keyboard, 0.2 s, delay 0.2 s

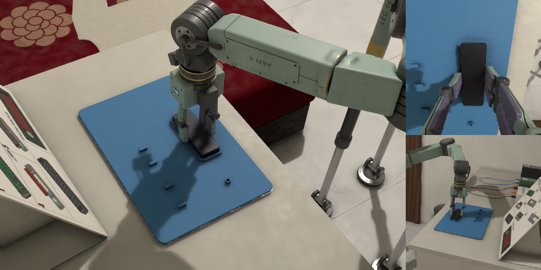R 14 833 732, 1 100 0, 85 0 52, 39. Camera 1628, 3 76 65, 100 -3 0

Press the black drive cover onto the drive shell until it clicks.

> s1 z21
